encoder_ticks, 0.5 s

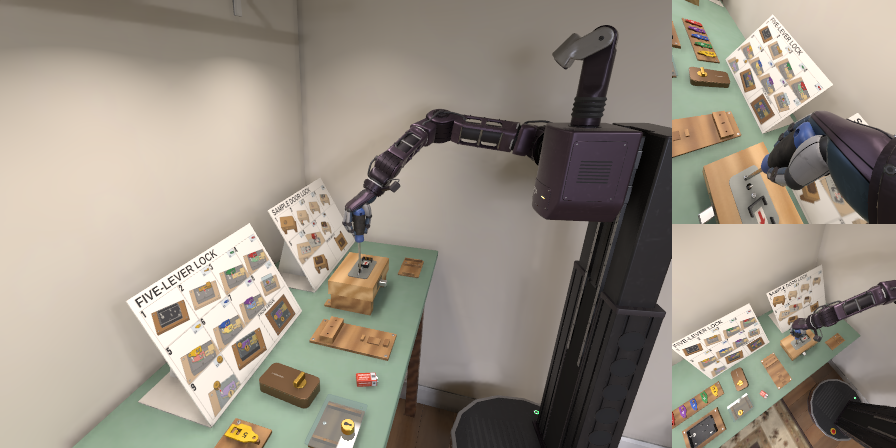R joints 100 18 -115 83 76 -42 58, 593 29 238, -6 8 -99, 94 35 -3, 20, tips 12 20 105, 20 53 105, 5 53 105, -8 36 47, -18 35 43. Torso joints 767. Base. Camera 479 1021 652, 16 -92 -37, -99 -17 -2
3189,2249,739,2987,2908,1571,2707,20,12,20,105,20,53,105,5,53,105,-8,36,47,-18,35,43,767,0,0,2048

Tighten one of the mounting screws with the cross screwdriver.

3029,2251,1004,2762,3260,1441,1798,5,12,36,100,18,43,101,5,45,102,-8,35,47,-18,34,43,767,0,0,2048
